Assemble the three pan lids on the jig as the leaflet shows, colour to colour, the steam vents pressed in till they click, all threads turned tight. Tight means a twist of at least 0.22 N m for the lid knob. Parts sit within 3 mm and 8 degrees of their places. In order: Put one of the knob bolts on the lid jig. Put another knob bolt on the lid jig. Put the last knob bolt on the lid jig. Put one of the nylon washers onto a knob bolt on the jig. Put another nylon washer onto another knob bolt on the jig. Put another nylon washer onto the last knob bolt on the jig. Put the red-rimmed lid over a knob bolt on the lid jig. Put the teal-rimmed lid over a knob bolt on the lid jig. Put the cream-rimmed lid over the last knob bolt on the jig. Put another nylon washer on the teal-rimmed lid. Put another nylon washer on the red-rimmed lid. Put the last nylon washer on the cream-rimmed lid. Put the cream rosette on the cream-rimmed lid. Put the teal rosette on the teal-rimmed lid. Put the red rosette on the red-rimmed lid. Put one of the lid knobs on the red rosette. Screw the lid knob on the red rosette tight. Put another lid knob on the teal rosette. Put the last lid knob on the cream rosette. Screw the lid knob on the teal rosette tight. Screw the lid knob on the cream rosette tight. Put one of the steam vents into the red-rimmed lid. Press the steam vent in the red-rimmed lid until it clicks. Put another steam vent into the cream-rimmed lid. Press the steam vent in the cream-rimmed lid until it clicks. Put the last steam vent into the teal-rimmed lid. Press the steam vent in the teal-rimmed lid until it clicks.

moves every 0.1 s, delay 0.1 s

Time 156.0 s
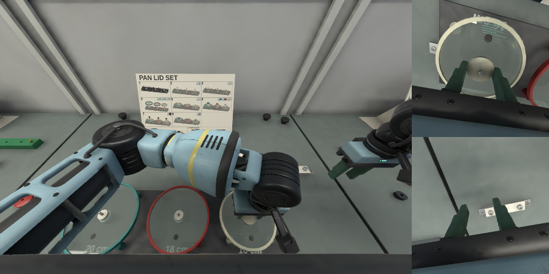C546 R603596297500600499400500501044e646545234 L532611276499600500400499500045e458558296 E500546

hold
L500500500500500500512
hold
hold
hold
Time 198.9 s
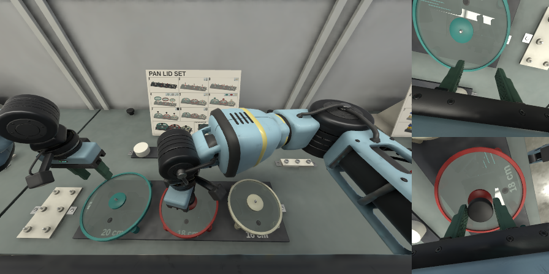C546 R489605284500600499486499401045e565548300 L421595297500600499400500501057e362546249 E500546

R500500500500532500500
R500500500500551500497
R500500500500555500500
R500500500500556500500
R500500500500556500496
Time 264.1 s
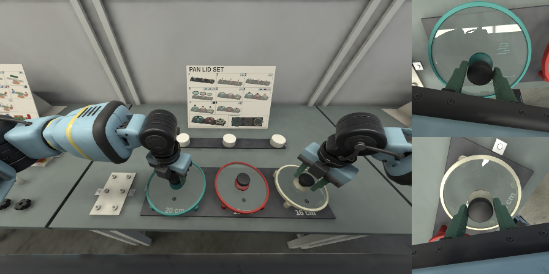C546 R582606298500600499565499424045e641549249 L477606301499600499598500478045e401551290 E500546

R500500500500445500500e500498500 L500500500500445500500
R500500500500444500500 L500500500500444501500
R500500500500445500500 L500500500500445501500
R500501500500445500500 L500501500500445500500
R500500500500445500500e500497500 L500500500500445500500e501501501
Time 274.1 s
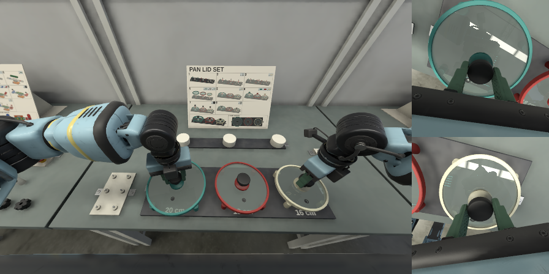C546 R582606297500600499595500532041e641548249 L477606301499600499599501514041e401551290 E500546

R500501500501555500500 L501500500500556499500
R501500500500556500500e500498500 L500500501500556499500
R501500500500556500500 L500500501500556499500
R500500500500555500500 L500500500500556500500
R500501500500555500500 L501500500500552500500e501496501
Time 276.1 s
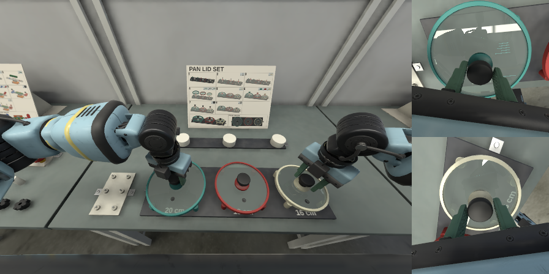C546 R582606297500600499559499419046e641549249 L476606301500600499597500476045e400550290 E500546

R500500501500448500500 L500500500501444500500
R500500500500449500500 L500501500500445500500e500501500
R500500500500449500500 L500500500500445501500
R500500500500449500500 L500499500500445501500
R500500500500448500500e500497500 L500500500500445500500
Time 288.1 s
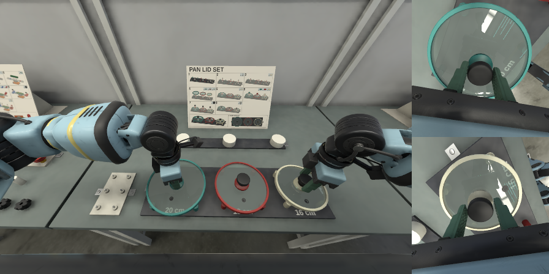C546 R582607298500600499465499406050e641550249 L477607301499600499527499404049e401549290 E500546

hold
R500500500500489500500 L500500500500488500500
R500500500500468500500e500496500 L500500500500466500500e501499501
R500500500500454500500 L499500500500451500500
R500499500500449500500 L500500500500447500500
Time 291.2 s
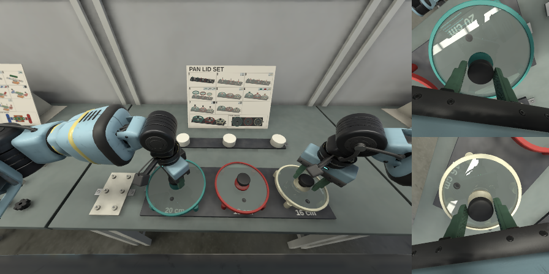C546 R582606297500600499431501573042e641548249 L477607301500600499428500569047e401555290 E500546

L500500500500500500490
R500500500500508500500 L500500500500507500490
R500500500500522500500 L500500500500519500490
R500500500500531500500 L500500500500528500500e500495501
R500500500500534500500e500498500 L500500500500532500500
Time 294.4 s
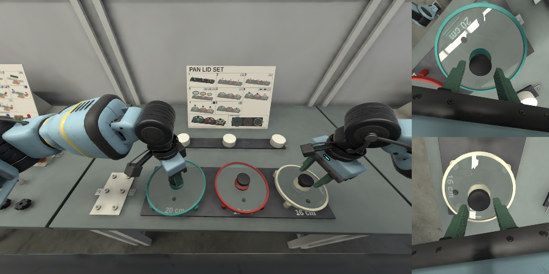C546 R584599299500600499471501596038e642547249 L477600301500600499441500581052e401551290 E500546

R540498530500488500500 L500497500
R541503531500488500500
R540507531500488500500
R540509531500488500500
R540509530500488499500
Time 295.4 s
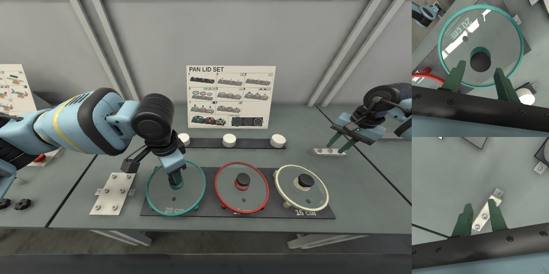C546 R627604331499600498433501574028e638548256 L477597301500600499441500581052e401549291 E500546

R525518520501491499500
R515518512
R506516506
R501510501
hold
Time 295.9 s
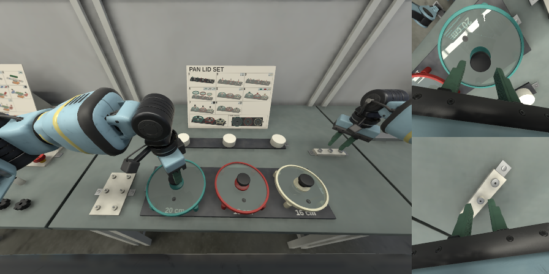C546 R638613340499600499424501566028e632551265 L477597301500600499441500581052e401549290 E500546

hold
hold
R500508501
R501515501
R501516501
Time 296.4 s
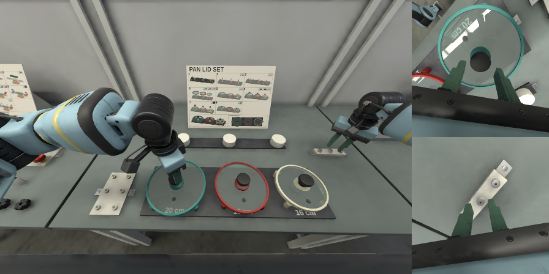C546 R638615340500600499425501566028e632551265 L477597301500600499441500581052e401549291 E500546

R500512501
R500507500
hold
hold
R500500500500500500472
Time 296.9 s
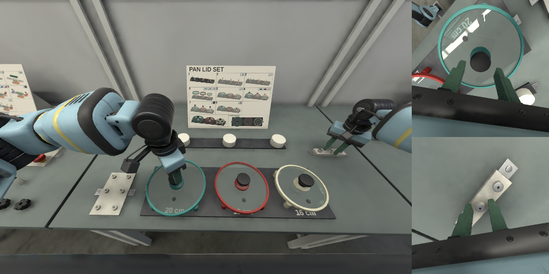C546 R639621341500600499425501566028e631553266 L477597301500600499441500581052e401549290 E500546

hold
hold
hold
hold
hold
R500492500 L489496499500493500500
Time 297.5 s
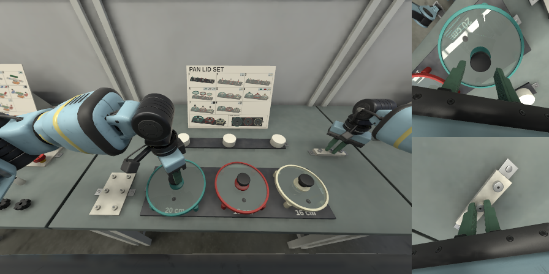C546 R639621341500600499425501566015e631553266 L477597301500600499441500581052e401549290 E500546

R500483500 L478493498500486500500
R499475499 L472491498500483500500e476492486
R496472498500499500500 L470492498500481500500
R482472491500496500500 L469494498500481500500
R468475483500494500500 L469496498500481500500
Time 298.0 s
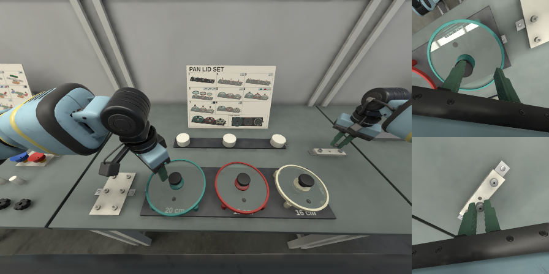C546 R637610340500600499424500565015e633550264 L464593300500600500421500561052e391547284 E500546

R459481478500492500500 L469498497500481500500
R454486477500492500500 L470499497500481501500
R453490476499491500500 L470502498499481501500
R453490476499491501500e504494493 L469504498500481500500
R452490475500491501500 L469505498500481500500
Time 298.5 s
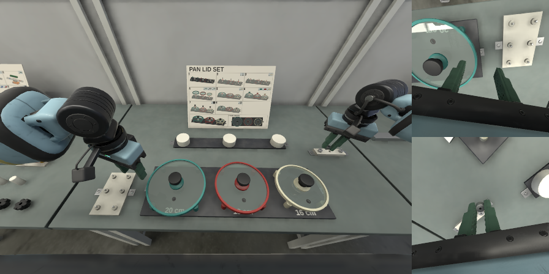C546 R614601328501600500415501552015e638547256 L447593299500600499404500529052e377547273 E500546

R452490475500491500500 L471506498500482500500
R452491475499491500500 L475506498500484500500
R452491476499491501500 L481505499500488500500
R452493476500491501500 L490503500500494501500
R452495476500491500500
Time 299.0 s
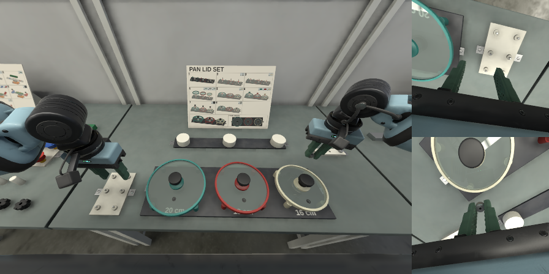C546 R588595315501600500407500537015e638545256 L434595298500600499400500501052e368548260 E500546

R452498475499491500500e488497519 L500500500500500500500
R452500476499491501500e486496521
R451500476500491501500
R451500475500491500500
R452500475500491500500
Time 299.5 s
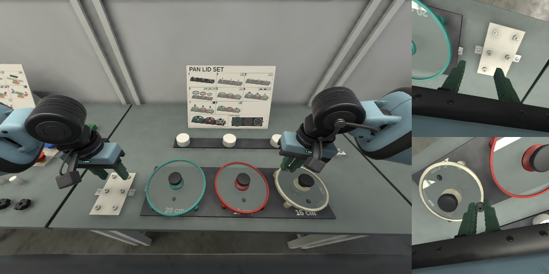C546 R562594301501600500402501521015e632544266 L433596298500600499400500501052e367548259 E500546

R452501475500491500500
R452500476500491501500e465498532
R454501477500492501500e464497531 Le501497499
R463509481500493500500
R475517487500495500500
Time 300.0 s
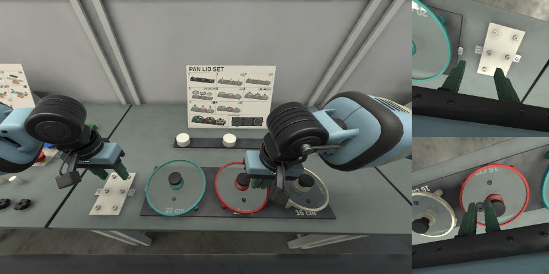C546 R537595288501600501400501505015e615544283 L433595298500600499400500501052e367547259 E500546

R488519493
R496517498
R500510500
hold
hold
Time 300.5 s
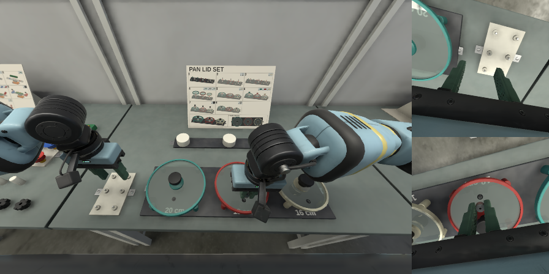C546 R532603286501600501400501502015e608549287 L433595298500600499400500501052e367547259 E500546

hold
R500507500499500500500
R500515500
R500516500
R500513500499499500500
R500511500
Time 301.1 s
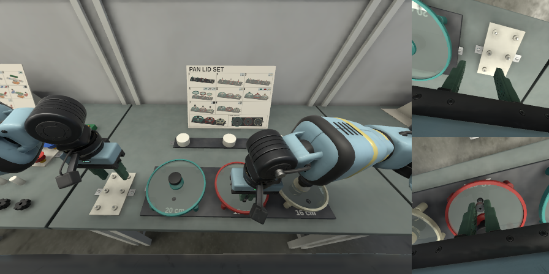C546 R532607285501600500400501502015e608552287 L433596298500600499400500501052e367547259 E500546

R500508500500500500500
R500504500
hold
hold
hold
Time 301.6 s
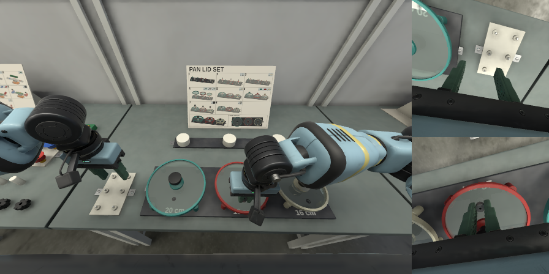C546 R532611285501600499400501501015e608554287 L433595298500600499400500501052e367547259 E500546

R500502500
R500504500
hold
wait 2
R500501500500500500510
R500501500500500500507
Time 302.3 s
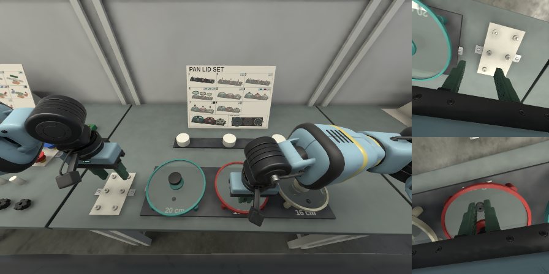C546 R532612285501600499400501501014e608555287 L433595298500600499400500501052e367547259 E500546

hold
hold
R500496500
R500490500
R500489500
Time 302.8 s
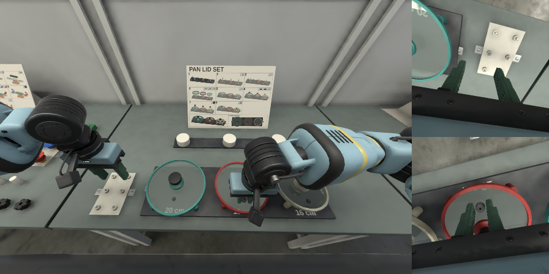C546 R532611285501600499400501501021e608554287 L433595298500600499400500501052e367547259 E500546

hold
hold
R500500500500500500486
hold
R500500500
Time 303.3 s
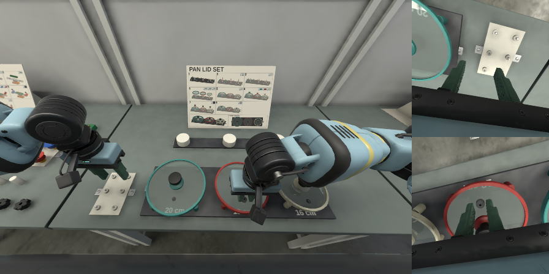C546 R532609285501600499400501501021e608553287 L433595298500600499400500501052e367547259 E500546

hold
R500501500
R500503500
R500505500
R500504500
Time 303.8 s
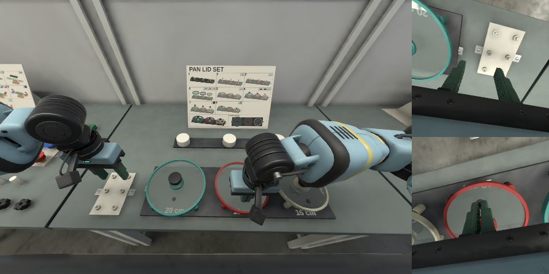C546 R532609285501600499400501501005e608553287 L433595298500600499400500501052e367547259 E500546

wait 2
R500505500
R500508500
R500510500
R500511500
hold
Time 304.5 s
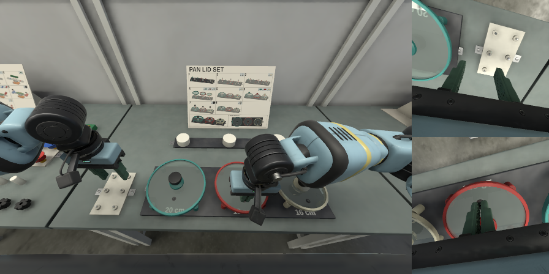C546 R532610286501600500400501501005e608554287 L433596298500600499400500501052e367547260 E500546

hold
R500504500
R500496500
R500484500e501487501
R502473501500501500523
R513471506500503500500
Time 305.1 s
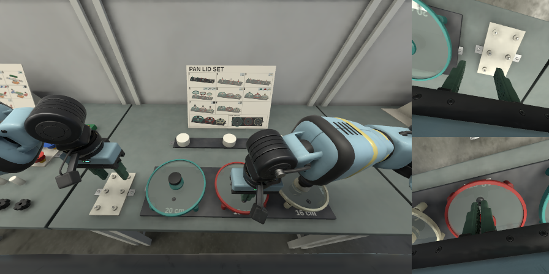C546 R532605285501600499400501501005e608552287 L433595298500600499400500501052e367547259 E500546

R526475512500505500500
R538485517500508500500
R545495521499510500500
R548500522499510500500
R548501522500510500500
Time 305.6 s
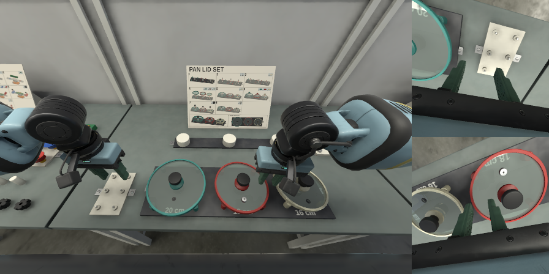C546 R550597294500600499401500515028e622546277 L433596298500600499400500501052e367547259 E500546

R548500522501510500500
R548500523501510500500e523496470
R548500523500510499500
R548500522500510499500
R548501522500510500500
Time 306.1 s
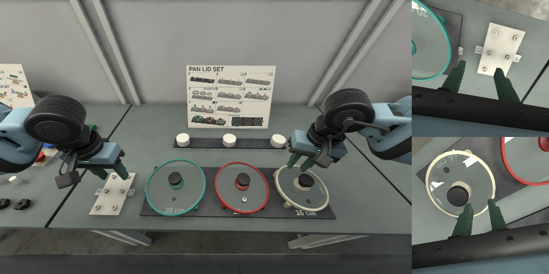C546 R576596306500600499406500533028e635545260 L433595298500600499400500501052e367547259 E500546

R548502522500510500500
R547504522500510499500
R547507522500510499500
R547509522500510500500
R547509522501510500500e501499498
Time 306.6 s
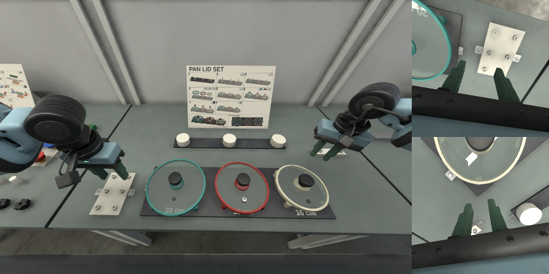C546 R602599318500600498414501550028e640546253 L433595298500600499400500501052e367547259 E500546

R547509522501510499500
R547509522501510499500
R546510522500510500500
R546509522500510500500
R546510522500510499500
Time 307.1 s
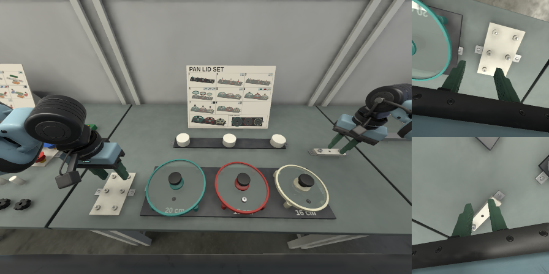C546 R628604330499600498425500566028e639547254 L433595298500600499400500501052e367547259 E500546

R545512522501510499500
R539513520501509499500
R533514517500507499500
R519515511500504500500
R507515505
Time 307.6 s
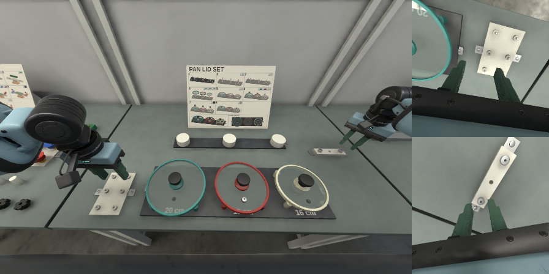C546 R649611340500600498436501577028e632550265 L433595298500600499400500501052e367547259 E500546

R501509502501500499500
hold
hold
hold
R500508500
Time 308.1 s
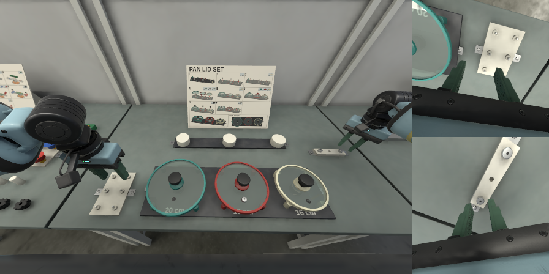C546 R650614340500600499437501577028e630551267 L433595298500600499400500501052e367547259 E500546

R500515500
R499516500
R499512500
R500507500
hold
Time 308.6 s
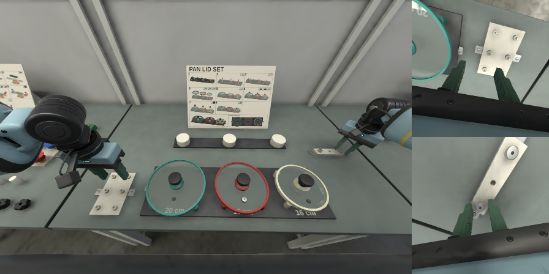C546 R650620340500600499437501577028e630554267 L433595298500600499400500501052e367547259 E500546

hold
R500500500500500500472
hold
hold
hold
hold
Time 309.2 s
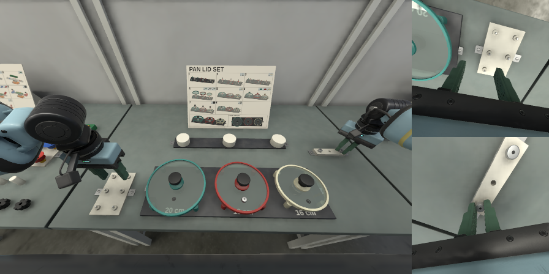C546 R650621340500600499437501577014e630554268 L433595298500600499400500501052e367547259 E500546

hold
R500492500
R500483500
R499475499
R496472497500499500500
R486472490500495500500e513485483
